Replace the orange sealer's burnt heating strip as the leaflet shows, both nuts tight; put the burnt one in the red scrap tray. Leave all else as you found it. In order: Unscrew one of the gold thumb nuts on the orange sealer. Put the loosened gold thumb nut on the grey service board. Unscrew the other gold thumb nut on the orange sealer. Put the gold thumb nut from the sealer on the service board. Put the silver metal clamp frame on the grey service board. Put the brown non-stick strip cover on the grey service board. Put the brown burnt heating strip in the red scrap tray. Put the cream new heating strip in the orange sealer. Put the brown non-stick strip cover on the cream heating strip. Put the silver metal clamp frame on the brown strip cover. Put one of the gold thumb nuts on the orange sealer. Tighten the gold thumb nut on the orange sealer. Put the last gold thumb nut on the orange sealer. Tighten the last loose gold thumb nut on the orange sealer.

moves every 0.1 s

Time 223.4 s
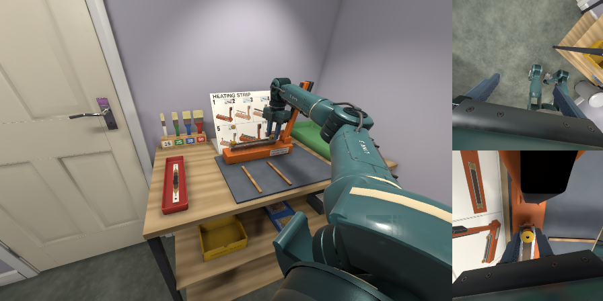C530 R551573410500600500566500425031e573534339 L402544232500600499574500567110e402498158 E458529

R500500500500440500500
R500500500500444500487
R500500500500465500500
R500500500500487500500
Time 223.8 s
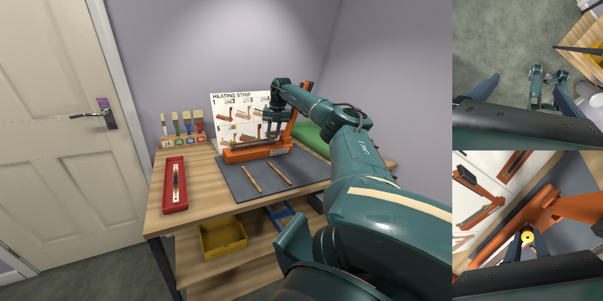C530 R551573410500600500598500480024e573534339 L402544232500600499574500567110e402498158 E458529

hold
R500500500500504500500
R500500500500524500493
R500500500500546500504e500497500
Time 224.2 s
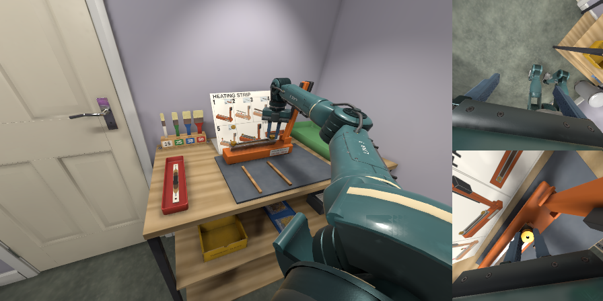C530 R551573410500600500590500457023e573534339 L402544232500600499574500567110e402498158 E458529

R500500500500556500500
R500500500500558500500
R500500500500558500500
R500500500500558500500
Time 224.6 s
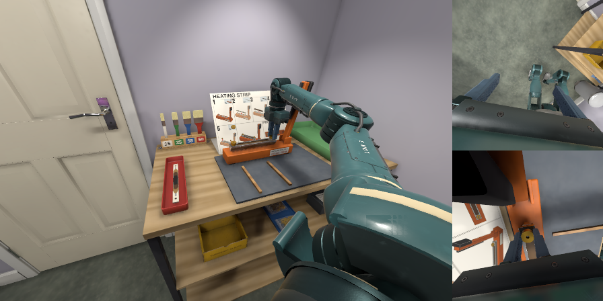C530 R551573410500600500527500404023e573534339 L402544232500600499574500567110e402498158 E458529

R500500500500558500500
R500500500500558500500
R500500500500558500500e499497501
R500500500500558500500
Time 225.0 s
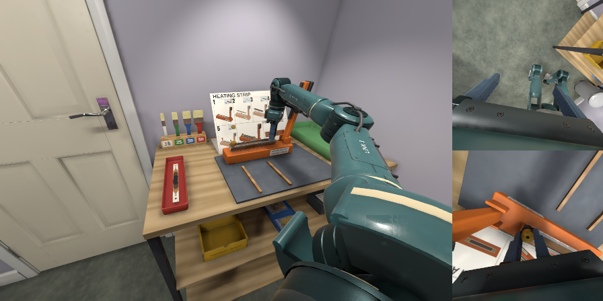C530 R551572410500600500444500417023e573533339 L402544232500600499574500567110e402498158 E458529

R500500500500557500500
R500500501500558500500
R500500501500558501500
R500500501500554500500
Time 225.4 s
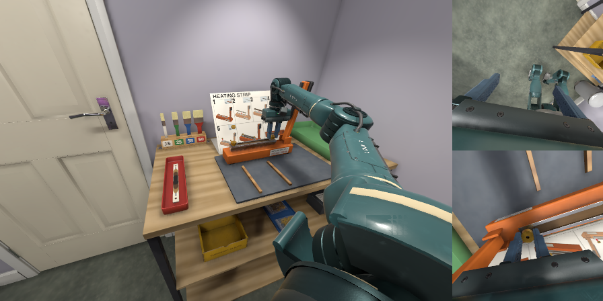C530 R551572410500600500401500488023e573534339 L402544232500600499574500567110e403498158 E458529

R500500501500540500500
R500500501500524500510
R500500501500511500508
hold
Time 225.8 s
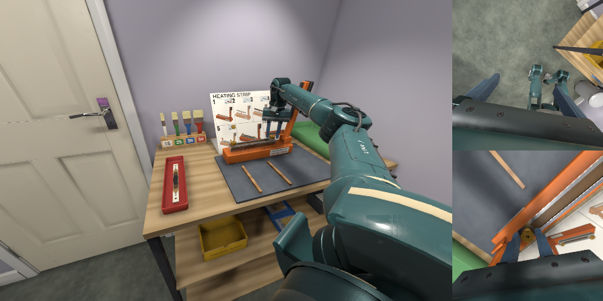C530 R551572410500600500402500520031e572534339 L402544232500600499574501567110e402498158 E458529

hold
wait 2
R500500500500475500500
R500500500500450500500e501497498
R500500500500441500500
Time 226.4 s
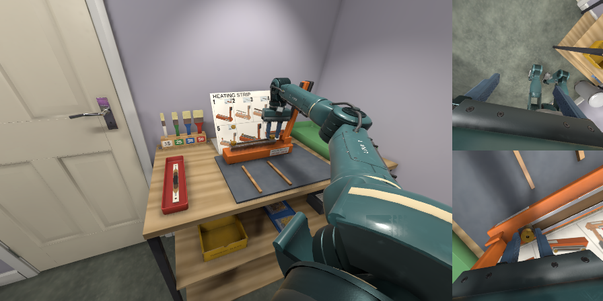C530 R551573410500600500401500484031e572533339 L402544232500600499574500567110e402498158 E458529

R500500500500441500500
R500500500500440500500
R500500500500440501500
R500500500500439500500
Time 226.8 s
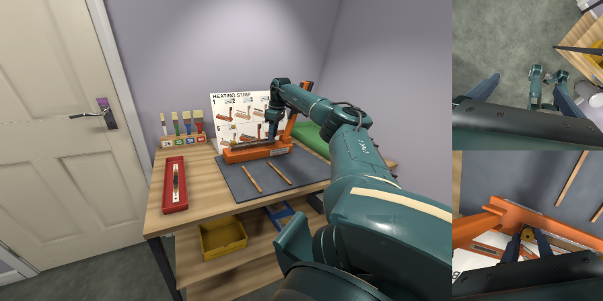C530 R551573410500600500451500413031e572534339 L402544232500600499574500567110e402498158 E458529

R501500500500440500500
R500500500500441500500
R500500500500441500500
R500500500500440500500e501496498
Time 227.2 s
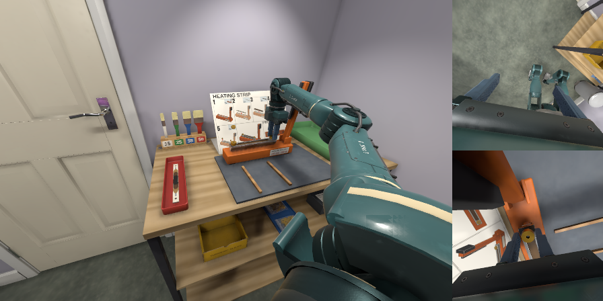C530 R551573410500600500537500407031e572534339 L402544232500600499574500567110e402498158 E458529

R500500500500439500500
R500500500500440500500
R500500500500444500487
R500500500500465500500
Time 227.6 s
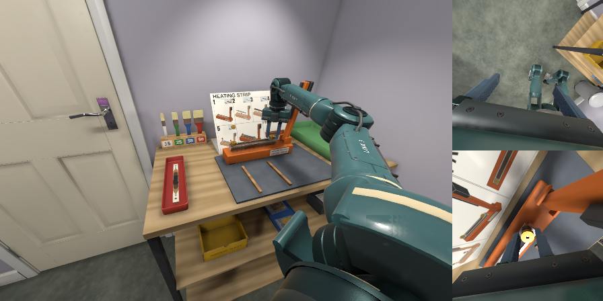C530 R551573410500600500595500469026e573533339 L402544232500600499574500567110e402498158 E458529

hold
R500500500500498500500
R500500500500504500500
R500500500500524500493
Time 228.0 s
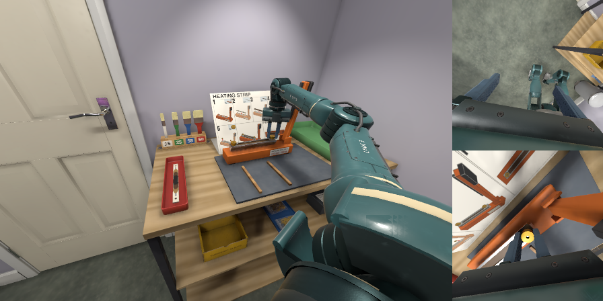C530 R551573410500600500598500478024e573533339 L402544232500600499574500567110e402498158 E458529

R500500500500546500500
R500500500500556500500
R500500500500558500500
R500500500500559500500
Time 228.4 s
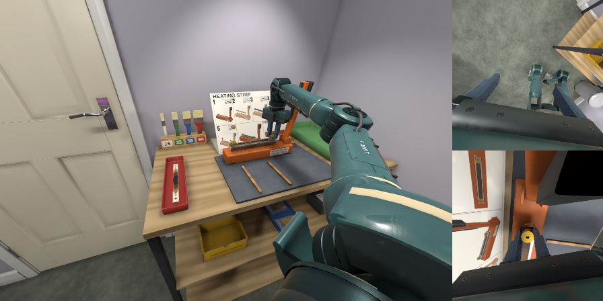C530 R551573410500600500556500417023e572534339 L402544232500600499574500567110e402498158 E458529

R500500500500558500500
R500500500500558500500e500497500
R500500500500558500500
R500500500500557500500
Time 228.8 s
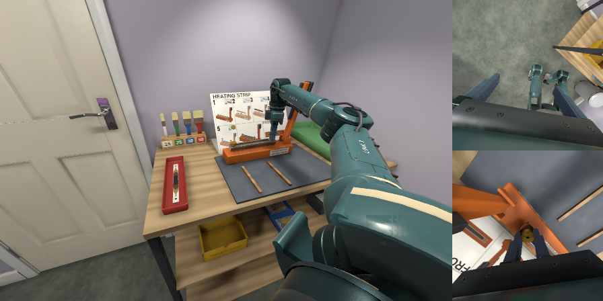C530 R551573410500600500473500404023e573534339 L402544232500600499574500567110e402498158 E458529

R500500500500558500500
R500500501500558500500
R500500501500558500500
R500500501500558500500
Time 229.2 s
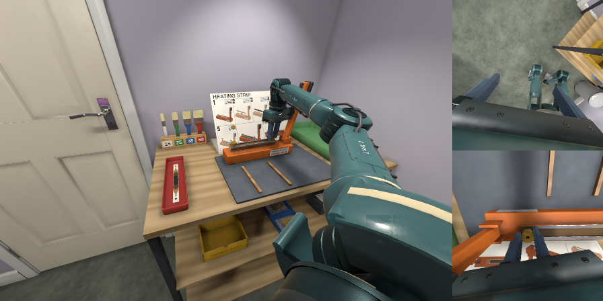C530 R551573410500600500409500458023e572534339 L402544232500600499574500567110e402498158 E458529

R500500501500555500500
R500500501500541500500e500497498
R500500501500523500510
R500500501500510500508
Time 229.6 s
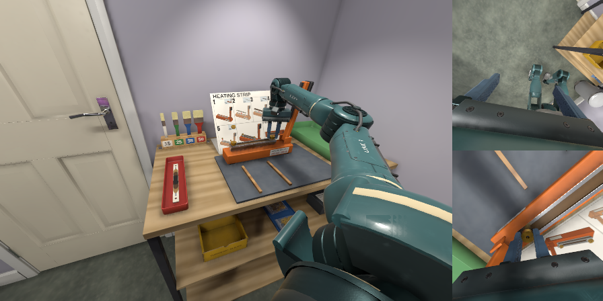C530 R551572410500600500401500517024e572533339 L402544232500600499574500567110e402498158 E458529

hold
hold
hold
hold
R500500500500475500500
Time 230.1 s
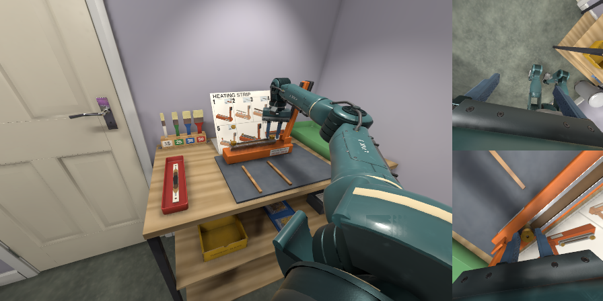C530 R551573410500600500401500515031e572533339 L402543232500600499574500567110e402498158 E458529

R500500500501450500500
R500500500500442500500
R500500500500441500500
R500500500500440500500
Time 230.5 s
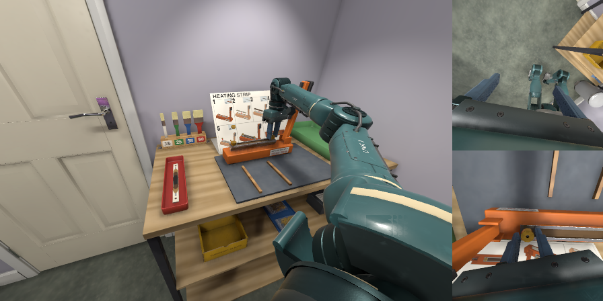C530 R551572410500600500424500435031e572533339 L402544232500600499574500567110e403498158 E458529

R501500500500439500500
R500500500500440500500
R500500500500440500500e501497499
R500500500500440500500
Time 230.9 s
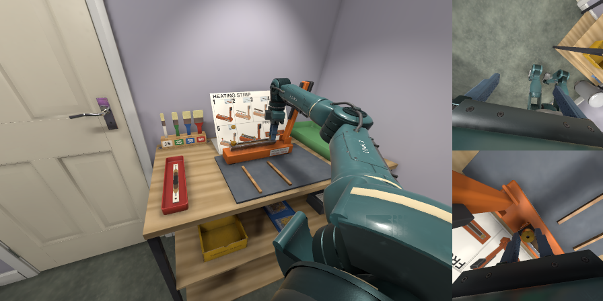C530 R551573410500600500505500400031e572534339 L402544232500600499574500567110e402498158 E458529

R500500500500440500500
R500501500500440500500
R500500500500440500500
R500500500500440500500
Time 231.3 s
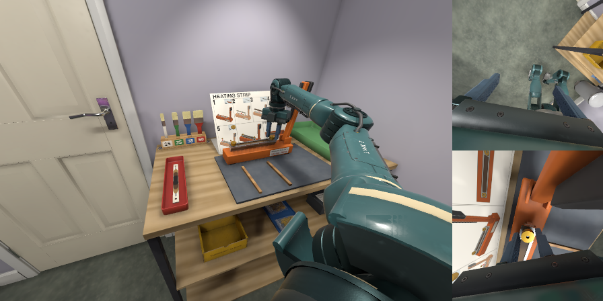C530 R551573410500600500581500441031e573534339 L402544232500600499574500567110e402498158 E458529

R500500500500444500487
R501500500500465500500
hold
hold
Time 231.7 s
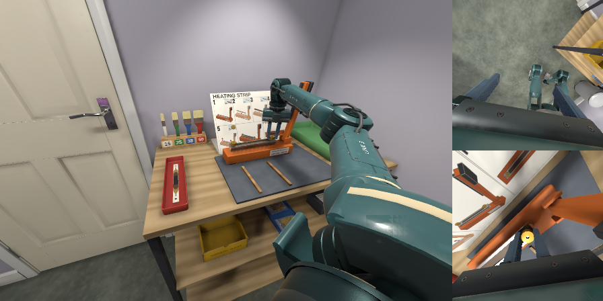C530 R551573410500600500598500480023e573534339 L402544232500600499574500567110e402498158 E458529

R500500500500504500500
R500500500499524500493
R500500500499546500504
R500500500500556500500e500497500
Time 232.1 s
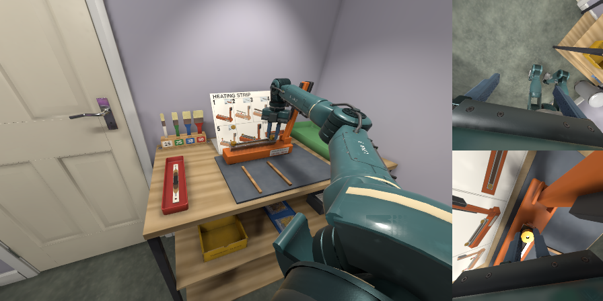C530 R551573410500600500579500439023e572534339 L402544232500600499574500567110e402498158 E458529

R500500500500558500500
R500500500500557500500
R500500500500558500500
R500500500500558500500
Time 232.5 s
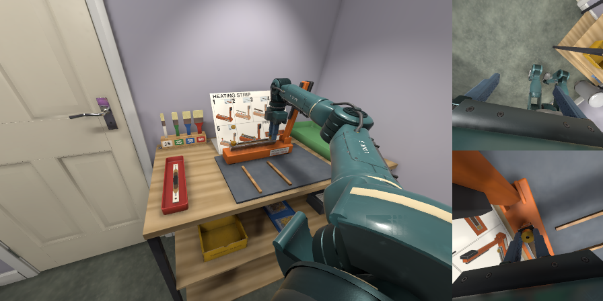C530 R551573410500600500505500400023e573534339 L402544232500600499574500567110e402498158 E458529

R500500500500558500500
R500500500500558500500
R500500500500557500500
R500500501500557500500e499496500
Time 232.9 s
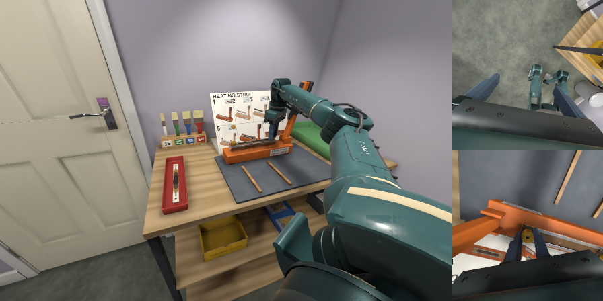C530 R551573410500600500428500431023e573534339 L402544232500600499574500567110e402498158 E458529

R500500501500558500500
R500500501500559500500
R500500501500555500500
R500500501500540500500
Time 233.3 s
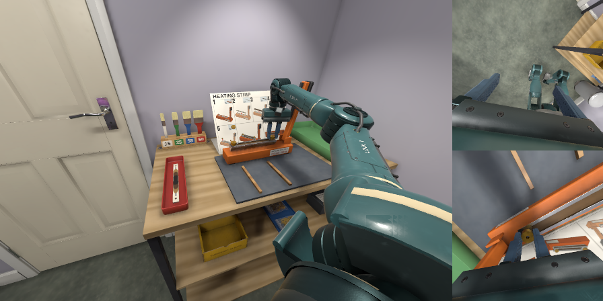C530 R551573410500600500400500506023e573534339 L402544232500600499574500567110e402498158 E458529

R500500501500524500510
R500500501500510500508
hold
hold
R500500500500500500500
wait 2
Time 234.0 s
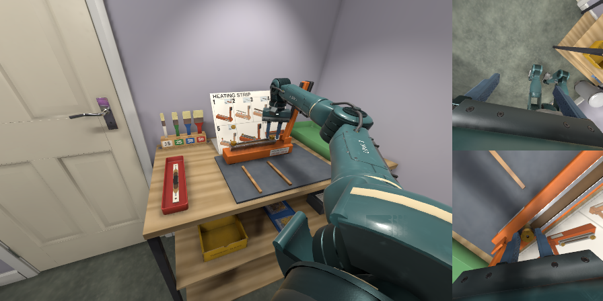C530 R551573410500600500402500520031e572534339 L402544232500600499574500567110e402498158 E458529

R500500500500475500500
R500500500500450500500
R500500500500441500500
R500500500500440500500
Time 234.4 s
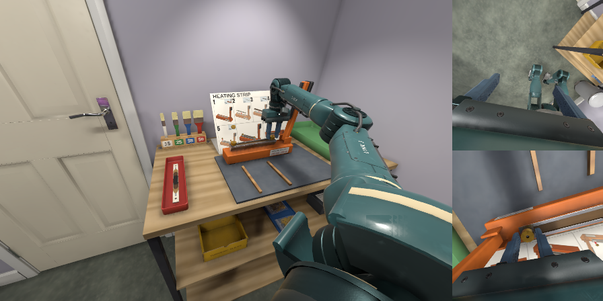C530 R551573410500600500407500463031e572534339 L402544232500600499574500567110e402498158 E458529

R500500500500440500500
R501500499500440500500e501496500
R501500499500439500500
R500499500500441500500
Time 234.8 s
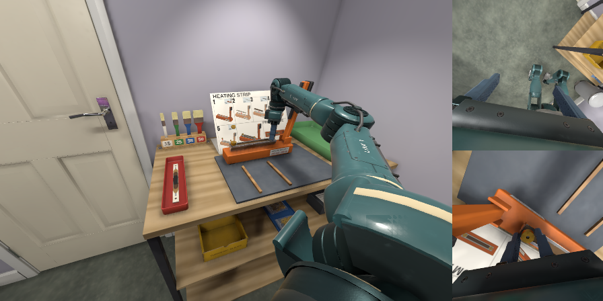C530 R551573410500600500472500404031e573533339 L402544232500600499574500567110e402498158 E458529

R500500501500441500500
R500500501500439500500
R500500500500440500500
R500500499500440500500
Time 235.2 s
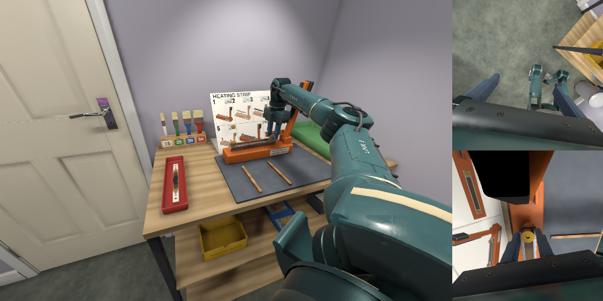C530 R551573410500600500557500418031e573534339 L402544232500600499574500567110e402498158 E458529

R500501500500440500500
R500500500500443500487
R500500500500465500500
R500500500
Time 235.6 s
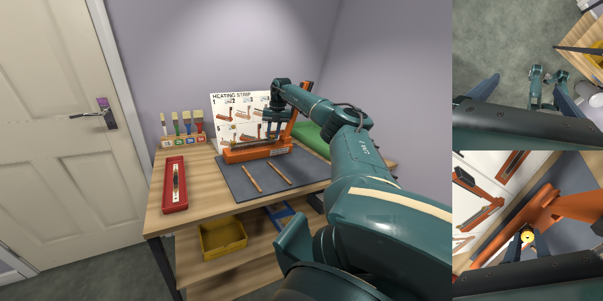C530 R551573410500600500598500479024e573534339 L402544232500600499574500567110e402498158 E458529

hold
R500500500500504500500
R500500500500524500493
R500500500500545500504e500496500
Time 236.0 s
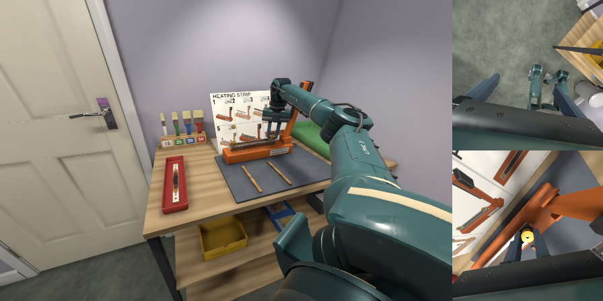C530 R551573410500600500594500465023e573534339 L402544232500600499574500567110e402498158 E458529

R500500500500555500500
R500500500499557500500
R500500500499558500500
R500500500500558500500
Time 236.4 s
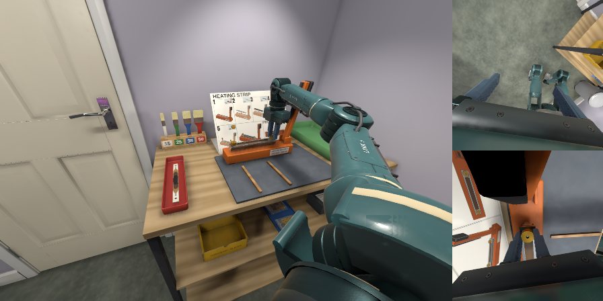C530 R551573410500600500537500407023e572533339 L402544232500600499574500567110e402498158 E458529

R500500500500558500500
R500500500500557500500
R500500500500558500500
R500500500500558500500
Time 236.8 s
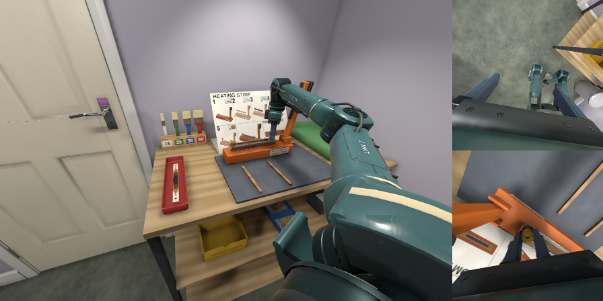C530 R551573410500600500453500412023e573534339 L402544232500600499574500567110e402498158 E458529

R500500500500557500500e500496500
R500500500500557500500
R500500500500558500500
R500500500499555500500
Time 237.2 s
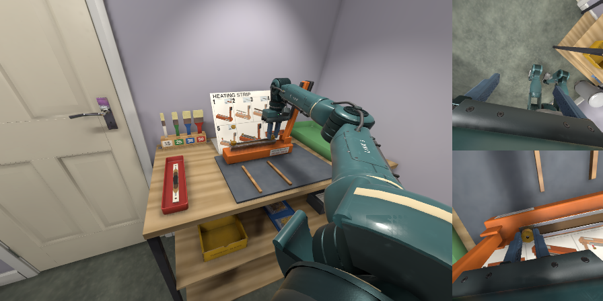C530 R551573410500600500402500479023e573533339 L402543232500600499574500567110e402498158 E458529

R500500500500540500500
R500500500500524500510
R500500500500511500508
hold
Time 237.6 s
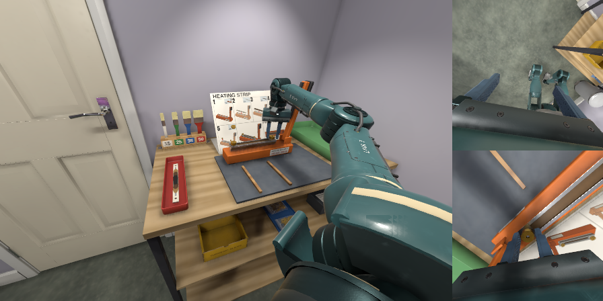C530 R551573410500600500402500520031e573533339 L402543232500600499574500567110e402498158 E458529

hold
hold
hold
R500500500500475500500
R500500500500450500500
